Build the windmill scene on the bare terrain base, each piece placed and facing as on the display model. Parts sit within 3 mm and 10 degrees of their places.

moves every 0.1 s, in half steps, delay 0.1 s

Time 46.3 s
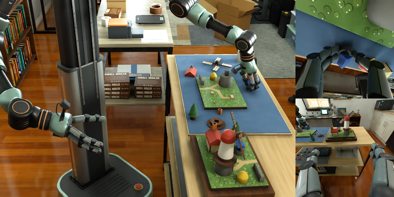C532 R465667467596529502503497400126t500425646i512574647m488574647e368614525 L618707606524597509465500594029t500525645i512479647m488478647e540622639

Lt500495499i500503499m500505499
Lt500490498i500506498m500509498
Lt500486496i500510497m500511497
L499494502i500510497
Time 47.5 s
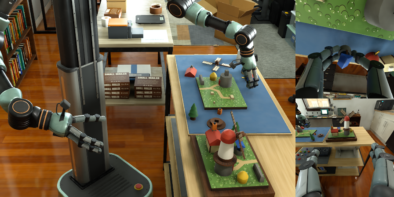C532 R465667467596529502503497400126t500425646i512574647m488574647e368614525 L615699596524597501490502599026t500524645i512481647m488480647e537624640

L479494448493540492500
L477494449495540491500
L474492452497538490500
L467492454499538492500
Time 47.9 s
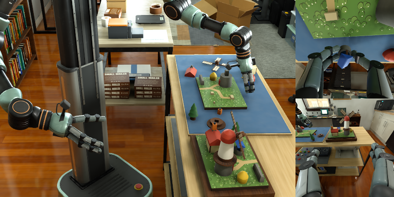C532 R465667467596529502503497400126t500425646i512574647m488574647e368614525 L611698585528595490518505598026t500524645i512481647m488480647e532627639

L462494460501536493500
L455492470503536492500
L448492482505536494500
L442492496508538496500
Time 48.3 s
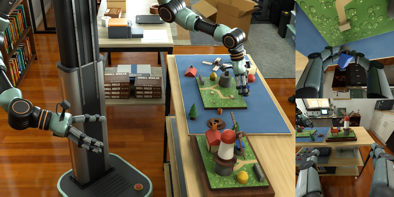C532 R465667467596529502503497400126t500425646i512574647m488574647e368614525 L602697577530594484543502590026t500524645i512481647m488480647e525629639

L444494510511538499500
L446494521512536501500
L449494526509536505500
L449496529508538506500
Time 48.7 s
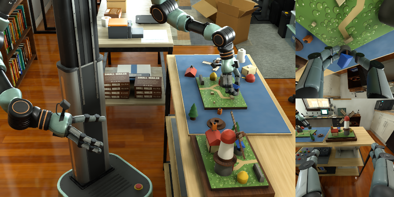C532 R465667467596529502503497400126t500425646i512574647m488574647e368614525 L589695580525595483568495573026t500524645i512481647m488480647e518631645

L450496532505538509500
L451498533503538510500
L453502531501538508500t500490497
L455508531498540506500t500491497
